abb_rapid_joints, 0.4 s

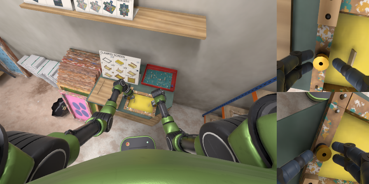R joints -7 -2 85 -28 -84 -87, 445 -201 56, -2 20 -98, -11 97 20, 31, tips 0 -25 145, 12 23 147, -12 23 146. L joints -13 20 56 37 -81 79, 536 54 54, 1 6 -100, -29 -96 -6, 31, tips 0 25 146, 12 -24 147, -12 -23 147. Torso joints 839. Base. Head -5 62. Camera 99 -5 986, 47 -4 -88, -8 -100 0
T_ROB_R: MoveAbsJ [-7.0,-1.8,85.4,-28.4,-84.3,-86.6], vmax, fine, tool0;
T_ROB_R: g_MoveTo 31.0;
T_ROB_R: Set_thumb [0.0,-24.8,145.3];
T_ROB_R: Set_index [11.5,23.3,147.0];
T_ROB_R: Set_middle [-11.5,23.3,146.4];
T_ROB_L: MoveAbsJ [-13.3,19.7,56.4,37.1,-81.1,79.3], vmax, fine, tool0;
T_ROB_L: g_MoveTo 31.1;
T_ROB_L: Set_thumb [0.0,24.7,145.7];
T_ROB_L: Set_index [11.5,-23.6,146.7];
T_ROB_L: Set_middle [-11.5,-23.5,147.0];
Set_torso [839.5];
Set_base [0.0,0.0,0.0];
Set_head [-4.6,61.8];

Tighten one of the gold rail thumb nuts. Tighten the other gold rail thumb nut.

T_ROB_R: MoveAbsJ [-5.5,-5.0,88.7,-17.1,-59.2,-142.1], vmax, fine, tool0;
T_ROB_R: g_MoveTo 30.7;
T_ROB_R: Set_thumb [0.0,-24.9,145.3];
T_ROB_R: Set_index [11.5,23.1,147.1];
T_ROB_R: Set_middle [-11.5,23.4,146.4];
T_ROB_L: MoveAbsJ [-16.2,10.4,69.4,25.7,-50.7,134.6], vmax, fine, tool0;
T_ROB_L: g_MoveTo 31.3;
T_ROB_L: Set_thumb [0.0,24.6,145.7];
T_ROB_L: Set_index [11.5,-23.5,146.8];
T_ROB_L: Set_middle [-11.5,-23.4,147.0];
Set_base [0.1,-0.1,0.0];
